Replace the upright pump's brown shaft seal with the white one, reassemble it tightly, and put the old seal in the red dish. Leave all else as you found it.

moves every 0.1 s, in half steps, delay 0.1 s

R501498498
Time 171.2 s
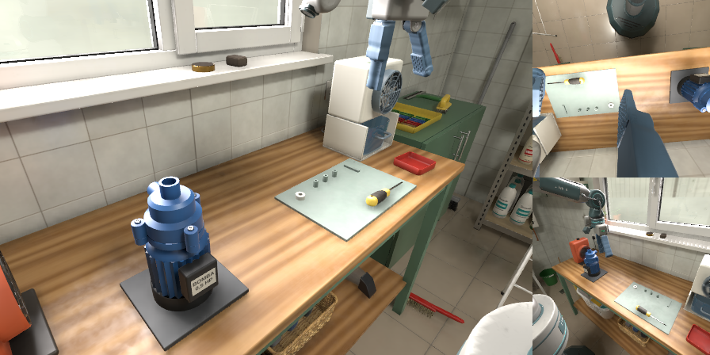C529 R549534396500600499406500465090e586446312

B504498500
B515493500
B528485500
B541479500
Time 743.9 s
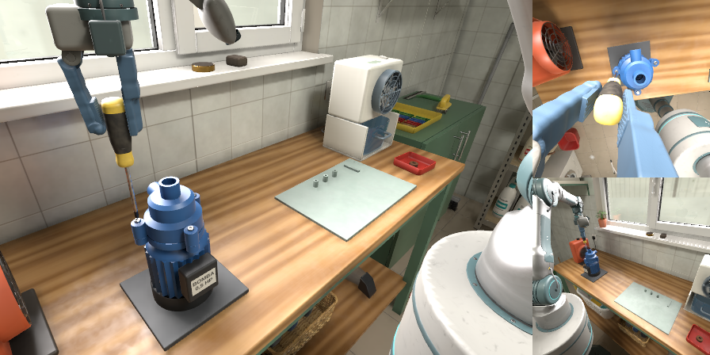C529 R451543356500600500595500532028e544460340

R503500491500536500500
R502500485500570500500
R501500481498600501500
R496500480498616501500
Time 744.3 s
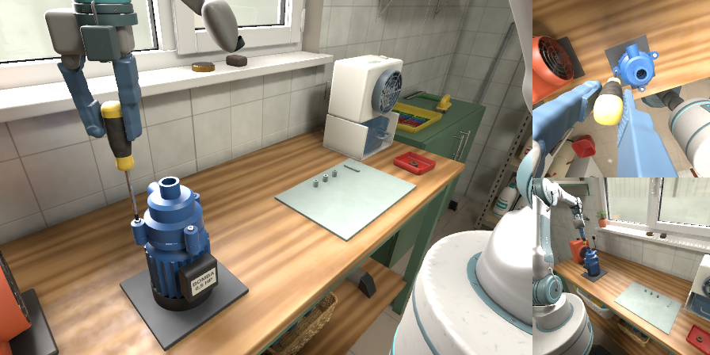C529 R451544354500600501600500505028e544460339

R491500484496618501500
R488500487496620501500
R487498491497620503500
R486498494497618503500
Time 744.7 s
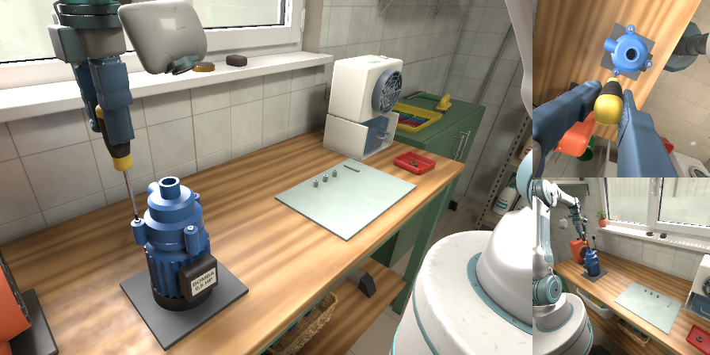C529 R449544351501600502569501428028e542462338

R485498498497618503500
R485498505497620503500
R486498508497620505500
R489498512497618505500
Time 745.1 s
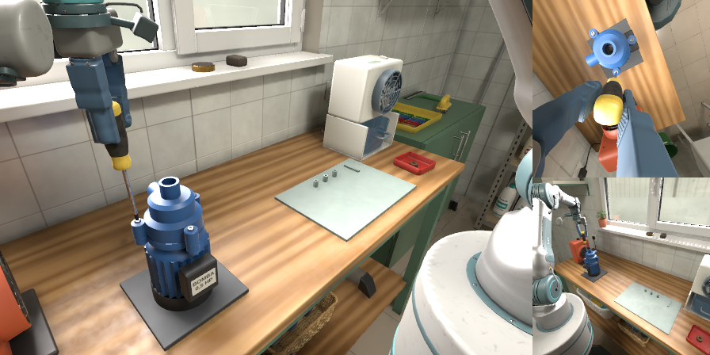C529 R445544351502600501490501400028e538464338

R491498513499618504500
R494498514499620504500
R498500515501620504500
R503500516501618504500
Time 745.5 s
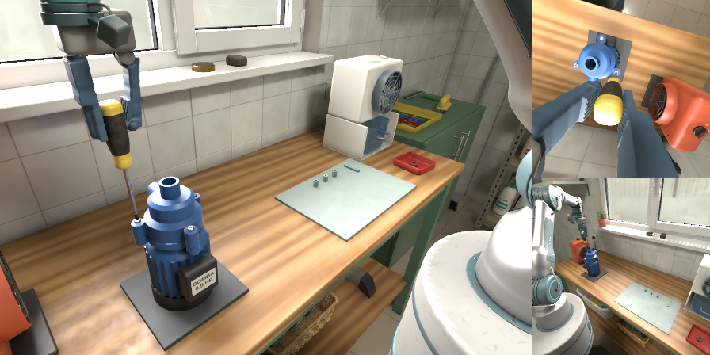C529 R443544355501600500412501452028e536466340

R507500517501618504500
R511500516501620502500
R515500514501620502500
R518500511502618501500
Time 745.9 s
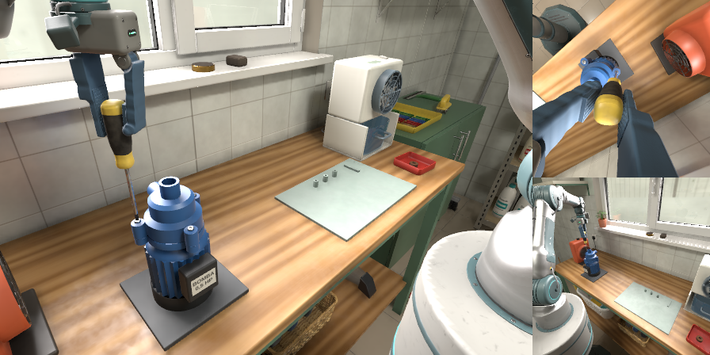C529 R444544358500600499403501526028e537466342

R519500507502618501500
R520500503502620499500
R516500499500612500500
R512500497500570500500
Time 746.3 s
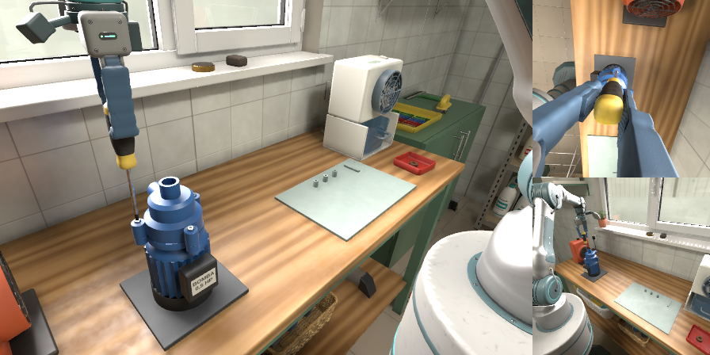C529 R447544360500600500457500590028e539464342

R505500496500526500500
R501500498500504500500
hold
hold
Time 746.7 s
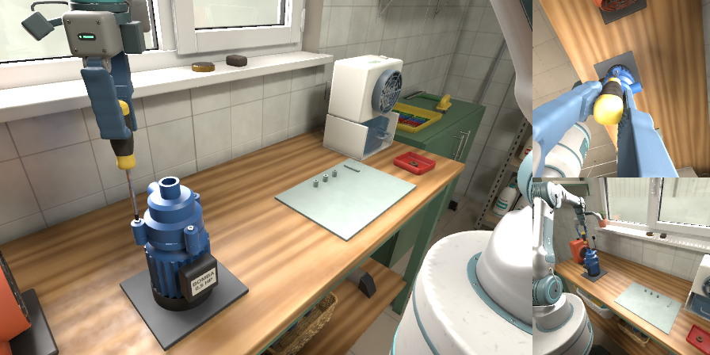C529 R448544360501600500488500599028e540463342

R502492499501490502500
R499486498501474502500
R491486498500436500500
R486490496500400500500
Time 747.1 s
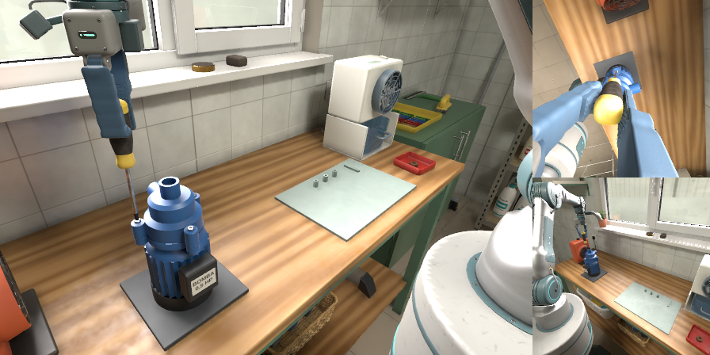C529 R447544360500600500480500598028e540463342

R483496492500380500500
R486496487500378500500
R492496481500378500500
R496496478501378502500
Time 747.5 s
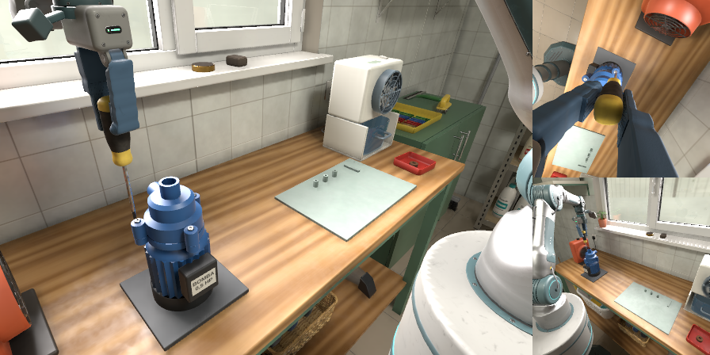C529 R444543358501600500416500554028e537466342

R500496479498378501500
R505496480498378501500
R509498481500376500500
R513498481500376500500
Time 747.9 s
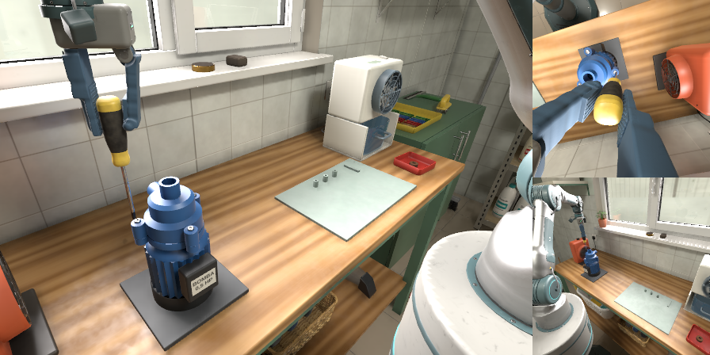C529 R443543354500600500405500469028e537465340

R518496484499378498500
R519496488499378498500
R521496492501376498500
R521496494502376499500
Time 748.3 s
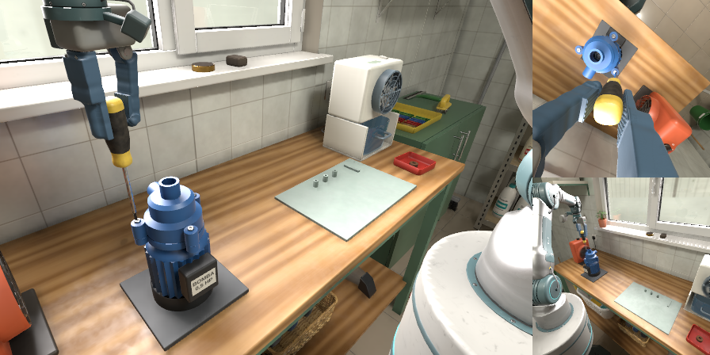C529 R445543351500600500465499406028e539463339

R523496500500378500500
R524496503499378498500
R521496508501376498500
R518496511502376499500
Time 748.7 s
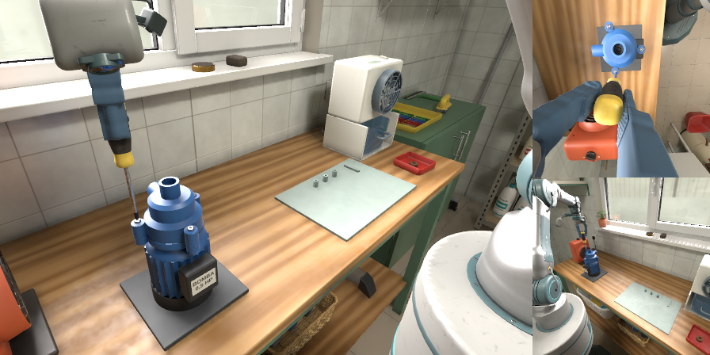C529 R449543351499600499551499414028e543461338

R515498514502376499500
R511498517504380499500
R505498515504388499500
R500500508502404499500
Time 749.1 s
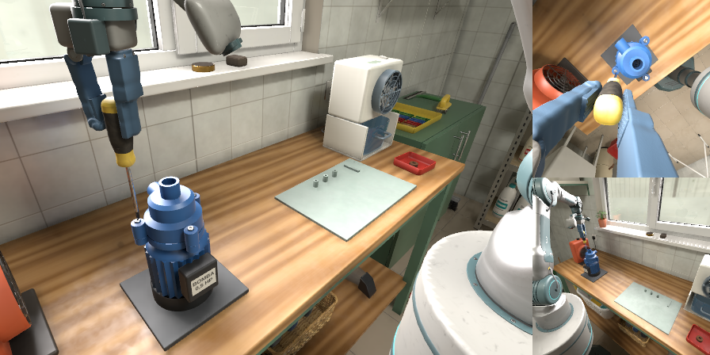C529 R452543355500600499600500496028e544460340

R501498504500442500500
R502498499502478501500
R504496499
hold
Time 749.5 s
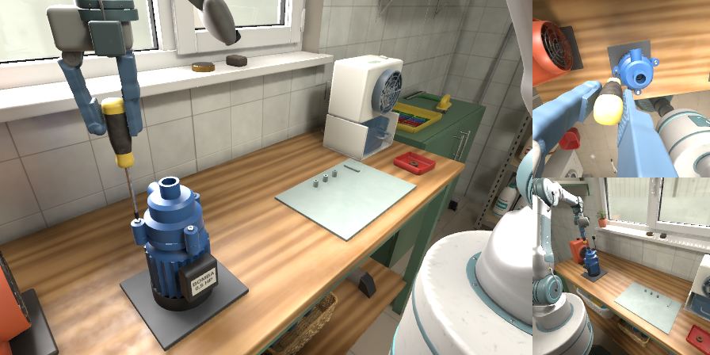C529 R451543356500600500595500532028e544460340

R504496499500500500500
R504502499
R503508497498502501500
R503506495498516501500
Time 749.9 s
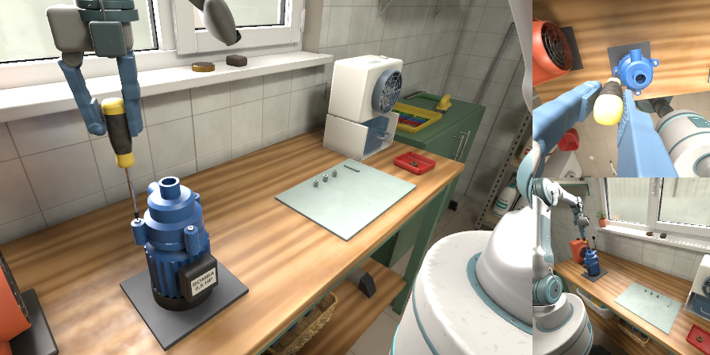C529 R451544356500600500595500532028e544460340

R504500493500536500500
R502500485500570500500
R500500479498600501500
R494500481498616501500
